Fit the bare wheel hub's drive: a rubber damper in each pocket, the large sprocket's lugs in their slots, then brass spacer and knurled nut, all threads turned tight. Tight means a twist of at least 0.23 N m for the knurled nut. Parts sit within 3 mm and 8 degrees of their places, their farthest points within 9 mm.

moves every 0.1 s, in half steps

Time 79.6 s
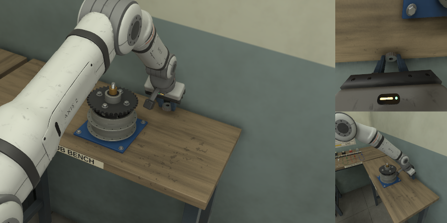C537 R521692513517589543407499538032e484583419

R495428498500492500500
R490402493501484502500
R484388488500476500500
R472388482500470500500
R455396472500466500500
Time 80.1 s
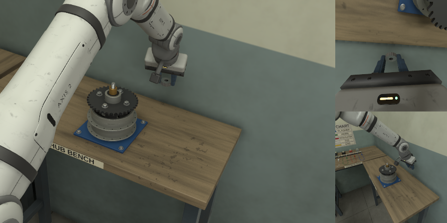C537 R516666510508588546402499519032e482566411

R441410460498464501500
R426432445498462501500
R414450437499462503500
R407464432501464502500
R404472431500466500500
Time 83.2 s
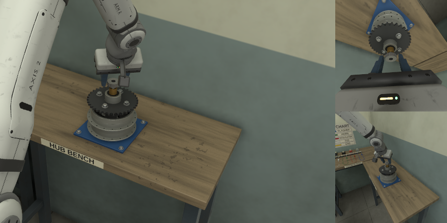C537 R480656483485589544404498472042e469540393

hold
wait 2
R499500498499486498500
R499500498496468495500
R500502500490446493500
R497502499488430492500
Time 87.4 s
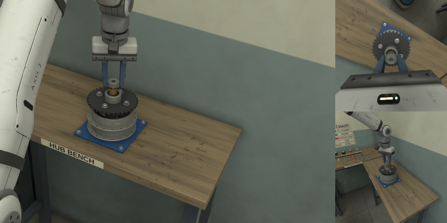C537 R481658482500600499400500497033e465550405

R499500498500614500500
R499500498500612500500
R499500498500612500500
R499500498500614500500
R499500498500614500500
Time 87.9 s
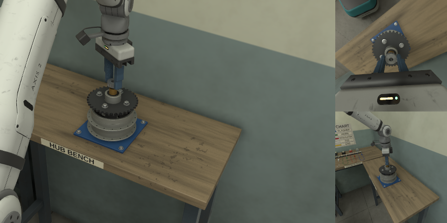C537 R481658482500600499446500584033e464550405

R499500498500612500500
R499500498500612500500
R499500498500614500500
R499500498500614500500
R499500498500614500500
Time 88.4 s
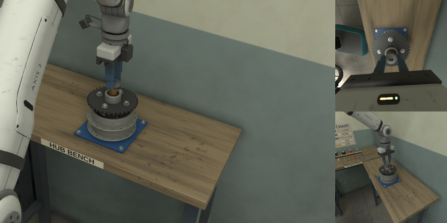C537 R481658482499600499545501589033e465550405

R499500498500612500500
R499500498500612500500
R499500498500614500500
R499500498500606500500
R499500498500566500500
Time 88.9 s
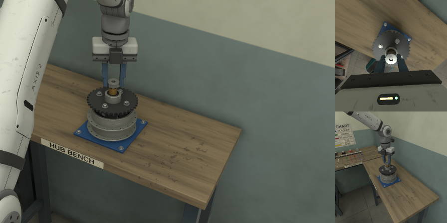C537 R481658482499600499598501517033e465550405

R499500498500526500500
hold
hold
R499500498500484500510
R499500498500466500509
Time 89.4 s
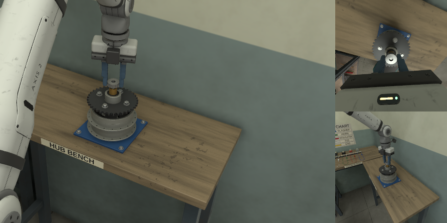C537 R481658482499600499600501500033e465550405

R500500500500434500500
R501498502500404500500
R500498500500390500500
R499498498500388500500
R500500500500386500500
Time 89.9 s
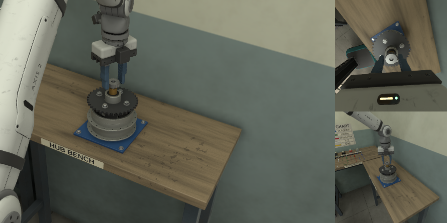C537 R480658482499600499568501574042e465550405

R500500500500386500500
R500500500500388500500
R500498500500388500500
R500498500500386500500
R500500500500386500500
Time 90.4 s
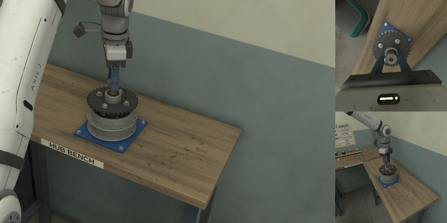C537 R481658482500600499471500596042e464550405

R500500500500388500500
R500500500500388500500
R500500500500388500500
R500500500498386501500
R500498500498386501500
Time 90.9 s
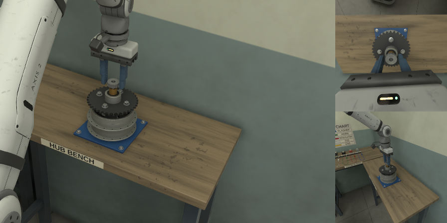C537 R481658482499600499403500523042e465550405

R500498500500388500500
R499500498500388500500
R499500498500386500500
R500500500500386500500
R500500500500388500500
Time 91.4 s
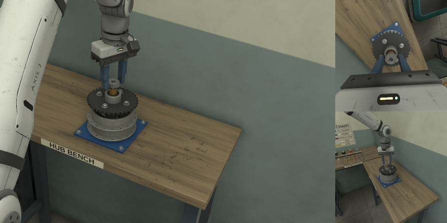C537 R480658482499600499430499428042e465550405

R500500500500388500500
R500500500500388500500
R500498500500386500500
R499498498500386500500
R499498498500388500500
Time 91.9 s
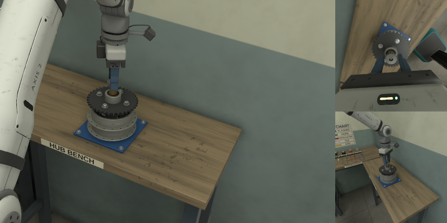C537 R481658482500600499526499404042e465550405

R500500500500388500500
R500500500500388500500
R500500500500394500500
R500500500500432500500
hold
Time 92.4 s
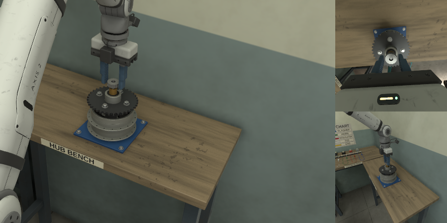C537 R480658482500600499592500461042e464550405

hold
R500498500501500502500
hold
R500500500500500500500
R499500498500502500486
